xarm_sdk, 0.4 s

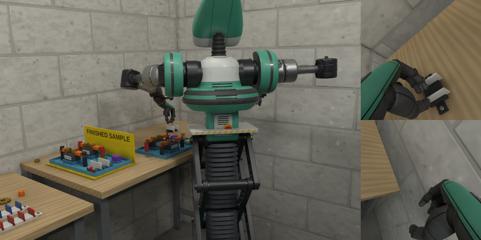R 436 -304 191, 0 0 -100, 100 -1 0, 24, tips 15 20 124, 15 74 126, 7 44 74, -10 40 66, -22 39 59. L 608 209 67, 1 1 -100, -75 66 0, 15, tips 15 -32 124, 23 -61 125, 6 -62 125, -10 -40 66, -21 -39 60. Base. Camera -1471 267 502, 98 -6 -20, -7 -100 -3
right.set_servo_cartesian([436.3, -303.7, 191.3, 179.9, -0.1, 89.3])
right.set_gripper_position(215)
right.move_thumb(14.6, 19.5, 124.3)
right.move_index(14.9, 74.0, 125.7)
right.move_middle(6.7, 43.6, 74.2)
right.move_ring(-10.0, 40.4, 66.1)
right.move_little(-21.5, 39.1, 59.5)
left.set_servo_cartesian([607.6, 208.7, 67.4, 179.9, 0.8, -131.2])
left.set_gripper_position(131)
left.move_thumb(15.1, -31.9, 124.4)
left.move_index(23.5, -61.4, 125.4)
left.move_middle(6.3, -61.9, 125.2)
left.move_ring(-9.9, -40.3, 66.2)
left.move_little(-21.3, -39.0, 59.8)
base.move(0.0, 0.0, 0.0)

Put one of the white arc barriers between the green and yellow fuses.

right.move_thumb(14.7, 19.7, 124.4)
right.move_index(14.8, 73.8, 125.7)
right.move_middle(6.6, 43.7, 74.4)
right.move_ring(-10.0, 40.1, 65.8)
right.move_little(-20.9, 39.2, 58.9)
left.set_servo_cartesian([605.4, 206.6, 55.6, 180.3, 0.4, -131.7])
left.set_gripper_position(130)
left.move_thumb(15.1, -31.7, 124.4)
left.move_middle(6.6, -61.3, 125.7)
left.move_ring(-9.9, -40.4, 66.8)
left.move_little(-20.6, -39.0, 59.4)
